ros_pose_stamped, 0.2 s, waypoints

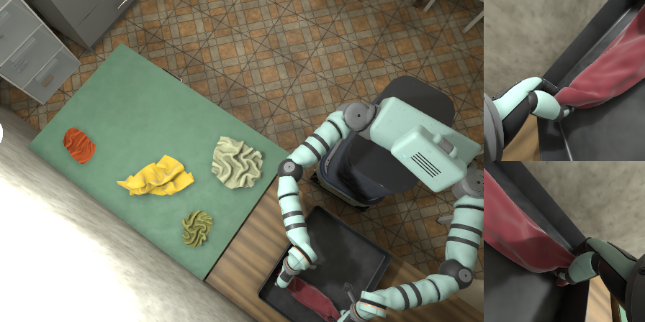R 786 -127 12, 0 0 -100, 100 -2 0, 0, tips 13 33 104, 14 46 105, 3 43 105. L 789 104 12, 0 0 -100, -100 2 0, 0, tips 16 -36 103, 19 -47 106, 5 -40 103. Base. Camera 755 -311 1245, -20 -15 -97, -55 83 -1
right_pose: {position: {x: 0.7860, y: -0.1265, z: 0.0122}, orientation: {x: -0.716, y: -0.698, z: 0.000, w: 0.000}}
right_gripper: {position: 0.0000}
right_thumb: {thumb_x: 0.0134, thumb_y: 0.0327, thumb_z: 0.1038}
right_index: {index_x: 0.0139, index_y: 0.0464, index_z: 0.1048}
right_middle: {middle_x: 0.0030, middle_y: 0.0431, middle_z: 0.1046}
left_pose: {position: {x: 0.7895, y: 0.1040, z: 0.0125}, orientation: {x: -0.701, y: 0.713, z: 0.001, w: 0.001}}
left_gripper: {position: 0.0000}
left_thumb: {thumb_x: 0.0161, thumb_y: -0.0361, thumb_z: 0.1031}
left_index: {index_x: 0.0189, index_y: -0.0467, index_z: 0.1061}
left_middle: {middle_x: 0.0046, middle_y: -0.0401, middle_z: 0.1034}
base: {forward: 0.0000, left: 0.0000, turn_left: 0.000}

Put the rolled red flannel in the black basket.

right_pose: {position: {x: 0.7934, y: -0.1262, z: 0.0102}, orientation: {x: -0.716, y: -0.698, z: -0.001, w: -0.001}}
right_thumb: {thumb_x: 0.0156, thumb_y: 0.0547, thumb_z: 0.0938}
right_index: {index_x: 0.0166, index_y: 0.0316, index_z: 0.0985}
right_middle: {middle_x: 0.0044, middle_y: 0.0359, middle_z: 0.1004}
left_pose: {position: {x: 0.7975, y: 0.1044, z: 0.0101}, orientation: {x: -0.701, y: 0.713, z: 0.000, w: 0.002}}
left_thumb: {thumb_x: 0.0159, thumb_y: -0.0562, thumb_z: 0.0931}
left_index: {index_x: 0.0169, index_y: -0.0292, index_z: 0.0976}
left_middle: {middle_x: 0.0038, middle_y: -0.0366, middle_z: 0.1011}
base: {forward: 0.0000, left: 0.0001, turn_left: 0.000}
